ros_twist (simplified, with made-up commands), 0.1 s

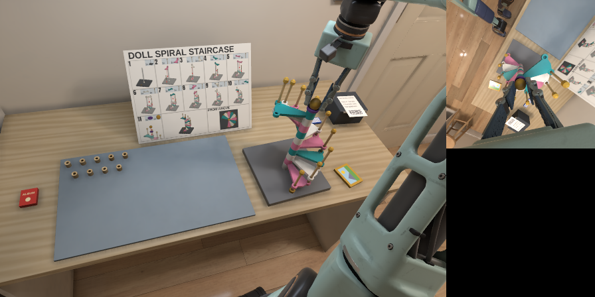R 416 -363 314, 0 0 -100, 81 59 0, 27. Base. Camera 62 152 770, 52 -37 -77, -47 -88 10

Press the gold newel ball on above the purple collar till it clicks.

twist: {linear: {x: 0.000, y: 0.000, z: 0.000}, angular: {x: 0.00, y: 0.00, z: 0.00}}
gripper: {position: 0.013}
cmd_vel: {linear: {x: 0.000, y: 0.000}, angular: {z: 0.00}}
